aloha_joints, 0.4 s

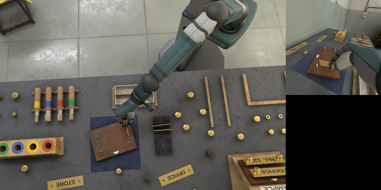R joints 100 41 72 16 49, -42 -760 84, 38 -45 -81, -74 -67 2, 0, tips 15 39 125, 16 53 126, 7 45 65. Torso joints 477. Base. Camera 111 -864 1207, -15 22 -96, 81 58 1
[1.751, 0.711, 1.258, 0.284, 0.862, 0.00, 0.015, 0.039, 0.125, 0.016, 0.053, 0.126, 0.007, 0.045, 0.065, 0.477, 0.000, 0.000, 0.000]

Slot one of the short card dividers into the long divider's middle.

[1.767, 0.644, 1.370, 0.226, 0.863, 0.00, 0.015, 0.047, 0.123, 0.018, 0.046, 0.123, 0.007, 0.045, 0.064, 0.477, 0.000, 0.000, -0.001]
